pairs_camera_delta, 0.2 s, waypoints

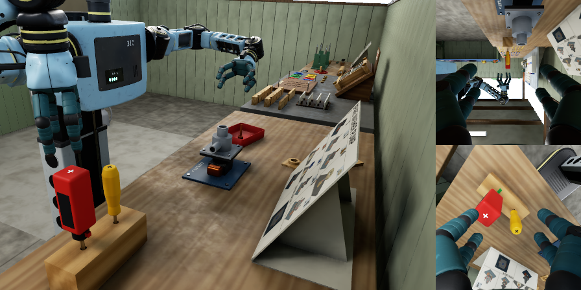R -249 -17 526, -2 90 42, -35 -41 85, 74, tips 19 -45 131, 19 45 131, -19 45 131, -19 -45 131. L 51 -208 1078, -39 69 -60, 91 19 -37, 80, tips 19 48 131, 19 -48 131, -19 -48 131, -19 47 131. Base. Camera 1326, 5 -92 -39

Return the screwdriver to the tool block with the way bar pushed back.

R: position x=-5 y=-11 z=+7 rotation rx=+0.5 ry=-0.2 rz=+0.4 grip=+1 thumb thumb_x=+0 thumb_y=+0 thumb_z=+0 index index_x=+0 index_y=+0 index_z=+0 middle middle_x=+0 middle_y=+0 middle_z=+0 ring ring_x=+0 ring_y=+0 ring_z=+0 | L: position x=+0 y=+0 z=+0 grip=-1 thumb thumb_x=+0 thumb_y=+0 thumb_z=+1 middle middle_x=+0 middle_y=+0 middle_z=+0 ring ring_x=+0 ring_y=+0 ring_z=+0 | base forward=+0 left=+0 turn_left=+0.0
